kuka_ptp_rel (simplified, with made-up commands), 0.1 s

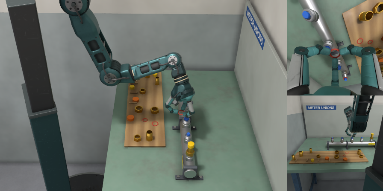R joints 21 13 98 -32 -86 -130, 440 -199 949, 0 1 -100, -24 97 1, 26, tips 0 -22 136, 19 11 136, -18 10 136. Torso joints 811. Base. Camera -158 -1288 1960, 29 75 -60, 93 -36 0

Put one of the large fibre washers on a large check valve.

PTP_REL {A1 0.24, A2 1.01, A3 -2.21, A4 0.02, A5 1.15, A6 0.43}
GRIP(11.0)
